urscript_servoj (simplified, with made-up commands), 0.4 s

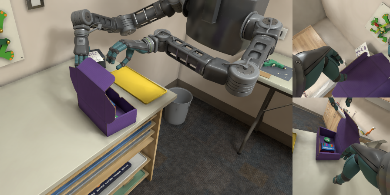R joints 41 41 -22 89 73 -81 -33, 606 -282 958, 4 4 -100, 60 80 6, 72, tips 15 3 125, 22 90 126, 4 90 125, -13 91 122. L joints 78 20 -85 108 -5 -80 80, 605 -58 1088, 74 -4 -67, -65 17 -74, 39, tips 15 -20 124, 21 -74 125, 4 -74 125, -13 -74 122. Torso joints 316. Base. Camera 1106 613 1577, -57 -55 -61, -73 67 8
right: servoj([0.7156, 0.7207, -0.3770, 1.5492, 1.2765, -1.4093, -0.5779])
right: rq_move(63)
right: set_thumb([0.015, 0.003, 0.125])
right: set_index([0.022, 0.090, 0.126])
right: set_middle([0.004, 0.090, 0.125])
right: set_ring([-0.013, 0.091, 0.122])
left: servoj([1.3542, 0.3498, -1.4915, 1.8906, -0.0913, -1.4012, 1.3891])
left: rq_move(153)
left: set_thumb([0.015, -0.020, 0.124])
left: set_index([0.021, -0.074, 0.125])
left: set_middle([0.004, -0.074, 0.125])
left: set_ring([-0.013, -0.074, 0.122])
set_torso([0.316])
set_base([0.000, 0.000, 0.0000])

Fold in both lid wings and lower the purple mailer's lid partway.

right: servoj([0.7159, 0.7203, -0.3777, 1.5493, 1.2756, -1.4092, -0.5773])
right: set_index([0.021, 0.090, 0.126])
right: set_middle([0.004, 0.091, 0.125])
left: servoj([1.3657, 0.3617, -1.4555, 1.9170, -0.0056, -1.4193, 1.3476])
left: rq_move(151)
left: set_thumb([0.015, -0.019, 0.124])
set_base([0.000, 0.000, -0.0003])
